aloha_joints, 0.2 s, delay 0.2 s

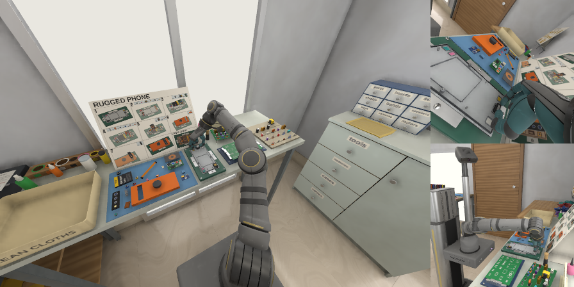R joints 45 63 76 48 -24 92 -79, 553 -54 873, -1 0 -100, 10 100 0, 5, tips 14 26 90, 15 50 91, 5 37 57. Torso joints 368. Base. Camera 16 119 1351, 69 -35 -63, -46 -89 0
[0.780, 1.101, 1.325, 0.838, -0.423, 1.610, -1.373, 0.06, 0.014, 0.026, 0.090, 0.015, 0.050, 0.091, 0.005, 0.037, 0.057, 0.368, 0.000, 0.000, 0.000]

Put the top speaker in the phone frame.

[0.801, 1.098, 1.326, 0.878, -0.423, 1.578, -1.369, 0.03, 0.014, 0.028, 0.090, 0.015, 0.049, 0.091, 0.005, 0.037, 0.058, 0.368, 0.000, 0.000, 0.000]
